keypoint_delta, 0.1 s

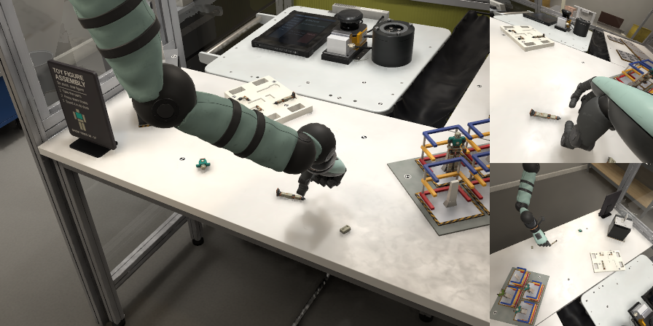R 75 795 981, -29 95 12, 60 8 79, 14, tips 16 25 109, 23 65 109, 5 44 75, -11 40 66, -27 37 60. Base. Camera 847, -5 59 81, 100 8 0

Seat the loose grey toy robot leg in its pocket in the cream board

R488516508501498508496497500t500501500i500500501m500500499r500500499l500500500 B500500500
